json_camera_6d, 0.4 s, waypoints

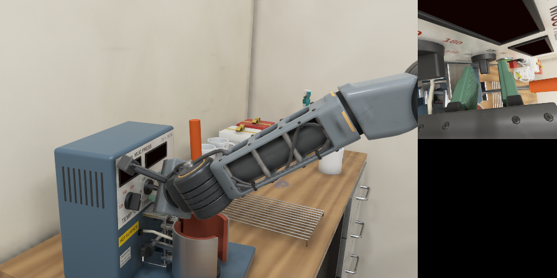R -90 97 722, -44 13 89, 18 -96 23, 30. Camera 475, 3 -96 -26
{"arm": {"position": [-0.090, 0.097, 0.722], "rotation": [-0.877, -0.262, -0.402, 0.182, -0.957, 0.227], "gripper": 0.030}}

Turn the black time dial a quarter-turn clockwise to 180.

{"arm": {"position": [-0.090, 0.097, 0.722], "rotation": [-0.879, -0.255, -0.403, 0.177, -0.959, 0.221], "gripper": 0.000}}
